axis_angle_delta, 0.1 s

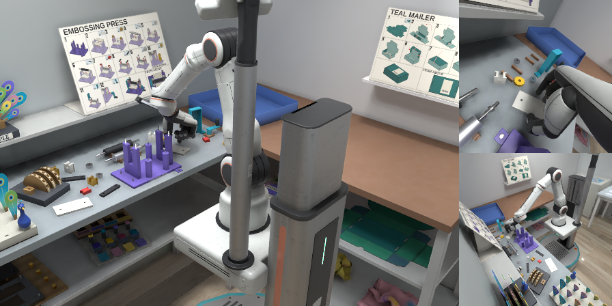R 579 -172 24, 14 3 -99, 23 -97 0, 36, tips 21 26 165, 21 107 166, 9 62 106, -15 57 94, -31 56 85. Base. Camera -752 971 889, 60 -66 -46, -73 -68 2

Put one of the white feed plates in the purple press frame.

position: 0.0 0.0 -0.1; rotation: 0.19 0.17 0.97 0.3; gripper: 3.7; thumb: 0.1 0.0 0.0; index: 0.0 0.0 0.0; middle: 0.0 0.0 0.0; ring: 0.0 0.0 0.0; little: 0.0 0.0 0.0
base: 0.0 0.0 0.0
